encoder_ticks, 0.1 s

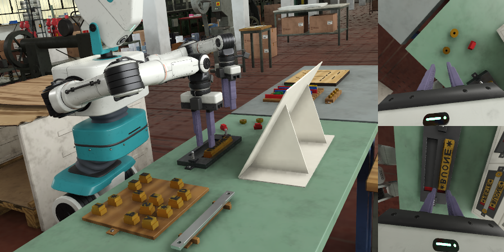R joints 105 18 -97 98 -77 86 -3, 422 -27 53, 1 0 -100, 99 -14 1, 33. L joints 105 75 -91 116 99 -100 -89, 381 355 73, 0 0 -100, 76 -66 -1, 38. Torso joints 287. Camera 908 -1158 496, -41 86 -30, 91 40 -10
3241,2251,949,3160,1176,3029,2009,33,3239,2896,1010,3363,3175,907,1033,38,287

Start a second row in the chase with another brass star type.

3260,2362,958,3267,1185,3045,2013,33,3239,2896,1010,3363,3175,907,1033,38,287
